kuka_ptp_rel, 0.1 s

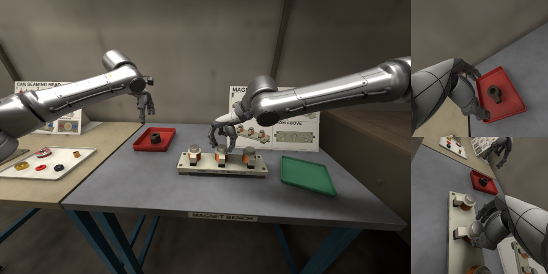R joints 120 78 -109 128 91 -40 36, 579 -173 98, 0 -1 -100, 76 65 -1, 46, tips 13 19 134, 26 81 135, 7 82 135, -11 43 71. L joints 96 44 -67 81 73 -77 50, 796 109 160, 0 0 -100, -99 14 0, 89, tips 10 2 134, 26 -104 135, 7 -104 135, -11 -44 71. Torso joints 525. Camera 144 -19 390, 86 -18 -48, -20 -98 0

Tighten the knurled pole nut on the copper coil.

R: PTP_REL {A1 -6.25, A2 -0.39, A3 8.62, A4 -3.70, A5 8.64, A6 -4.50, A7 -15.40}
R: GRIP(46.4)
L: PTP_REL {A1 0.06, A2 0.00, A3 0.02, A4 -0.06, A5 0.05, A6 -0.04, A7 -0.05}
L: GRIP(89.5)
